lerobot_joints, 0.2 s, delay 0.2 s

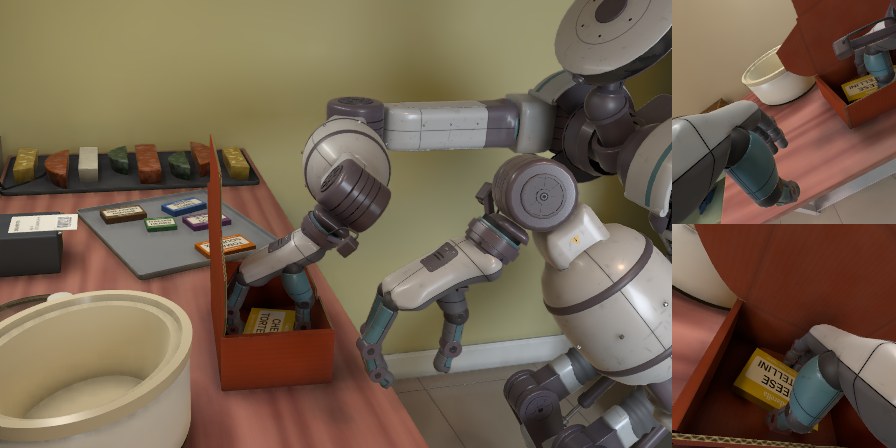R joints 125 7 -88 83 -128 96 -86, 833 171 24, 0 0 -100, 94 -34 0, 70, tips 21 13 153, 30 103 155, 6 103 154. L joints 75 53 -4 113 54 -103 21, 713 438 120, 0 0 -100, -100 0 0, 58, tips 21 -19 153, 30 -97 154, 6 -97 155. Torso joints 278. Base. Camera 1052 1159 613, -28 -88 -37, -96 28 5
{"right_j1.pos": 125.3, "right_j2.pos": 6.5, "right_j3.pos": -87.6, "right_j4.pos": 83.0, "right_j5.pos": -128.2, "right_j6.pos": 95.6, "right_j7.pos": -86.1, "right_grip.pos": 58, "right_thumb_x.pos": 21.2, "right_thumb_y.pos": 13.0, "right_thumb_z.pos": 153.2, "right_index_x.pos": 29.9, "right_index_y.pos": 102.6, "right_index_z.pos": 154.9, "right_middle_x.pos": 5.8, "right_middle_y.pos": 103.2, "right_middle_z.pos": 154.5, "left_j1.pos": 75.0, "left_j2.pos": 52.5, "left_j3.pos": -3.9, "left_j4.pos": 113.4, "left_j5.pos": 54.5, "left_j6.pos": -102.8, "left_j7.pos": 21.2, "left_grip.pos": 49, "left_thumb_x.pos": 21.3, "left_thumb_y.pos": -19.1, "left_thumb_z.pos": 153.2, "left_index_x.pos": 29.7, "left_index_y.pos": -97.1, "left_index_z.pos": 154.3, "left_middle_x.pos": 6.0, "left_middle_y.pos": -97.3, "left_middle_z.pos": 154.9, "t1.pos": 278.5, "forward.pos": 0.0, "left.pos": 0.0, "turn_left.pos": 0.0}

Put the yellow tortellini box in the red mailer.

{"right_j1.pos": 125.4, "right_j2.pos": 6.5, "right_j3.pos": -87.6, "right_j4.pos": 83.0, "right_j5.pos": -128.1, "right_j6.pos": 95.6, "right_j7.pos": -86.1, "right_grip.pos": 63, "right_thumb_x.pos": 21.2, "right_thumb_y.pos": 9.7, "right_thumb_z.pos": 153.5, "right_index_x.pos": 29.9, "right_index_y.pos": 104.4, "right_index_z.pos": 154.9, "right_middle_x.pos": 5.8, "right_middle_y.pos": 105.6, "right_middle_z.pos": 154.6, "left_j1.pos": 75.0, "left_j2.pos": 52.5, "left_j3.pos": -3.9, "left_j4.pos": 113.4, "left_j5.pos": 54.5, "left_j6.pos": -102.8, "left_j7.pos": 21.2, "left_grip.pos": 49, "left_thumb_x.pos": 21.1, "left_thumb_y.pos": -19.2, "left_thumb_z.pos": 153.1, "left_index_x.pos": 29.6, "left_index_y.pos": -97.2, "left_index_z.pos": 154.3, "left_middle_x.pos": 6.0, "left_middle_y.pos": -96.5, "left_middle_z.pos": 154.3, "t1.pos": 278.5, "forward.pos": 0.0, "left.pos": 0.0, "turn_left.pos": 0.0}
